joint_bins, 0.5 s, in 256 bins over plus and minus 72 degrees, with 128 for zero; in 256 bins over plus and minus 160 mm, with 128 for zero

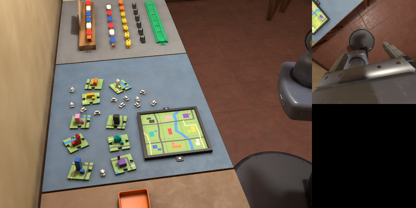R joints 30 -1 93 0 88 -30, 319 -147 1242, 0 0 -100, 0 -100 0, 110. Torso joints 589. Base. Camera 499 1168 1768, 10 -76 -64, -99 -13 -1

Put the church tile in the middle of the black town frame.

128 128 128 128 128 128 255 128 188 117 142
